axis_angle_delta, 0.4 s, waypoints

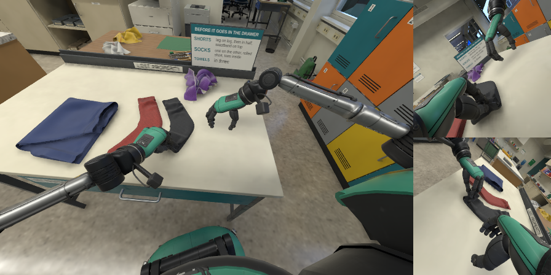R 478 -202 850, -1 -1 -100, 46 89 -1, 54, tips 15 12 125, 21 81 125, 4 81 125, -13 82 122, -27 83 110. L 469 1 814, 35 -30 -89, -68 56 -46, 0, tips 16 -39 125, 22 -53 126, 7 -48 124, -13 -47 121, -28 -49 109. Base. Head -17 41. Camera 162 -25 1227, 58 -22 -79, -29 -96 6

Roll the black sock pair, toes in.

right gripper: 5.3; middle: 0.0 0.0 0.0; little: 0.0 0.0 0.0
left position: 0.5 -0.4 1.1; rotation: 0.65 0.76 0.00 13.3; thumb: 0.5 -4.1 -2.3; index: -0.4 2.5 -1.2; middle: -0.2 0.9 -0.5; ring: 0.0 0.0 0.0; little: 0.0 0.0 0.0
